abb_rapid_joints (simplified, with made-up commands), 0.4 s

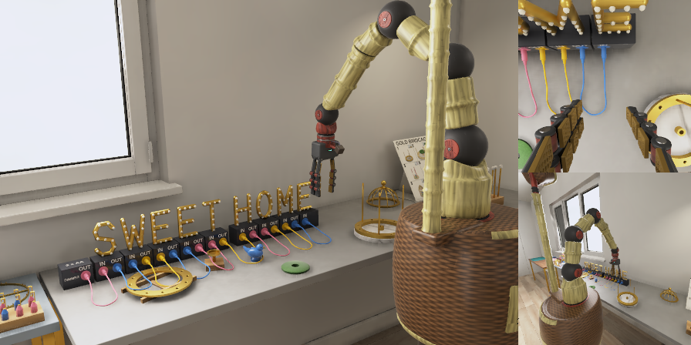R joints -5 12 33 97 0 35 4, 575 43 190, 7 0 -100, 1 -100 0, 60. Torso joints 244. Base. Camera -818 1194 671, 83 -52 -22, -54 -84 -3
MoveAbsJ [-4.6,11.7,32.7,96.6,-0.4,34.9,4.3], v10, fine, tool0;
g_MoveTo 60.4;
Set_torso [244.1];
Set_base [0.0,0.0,0.0];

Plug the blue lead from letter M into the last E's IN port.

MoveAbsJ [-4.7,7.6,32.0,99.6,-0.3,37.4,4.5], v100, fine, tool0;
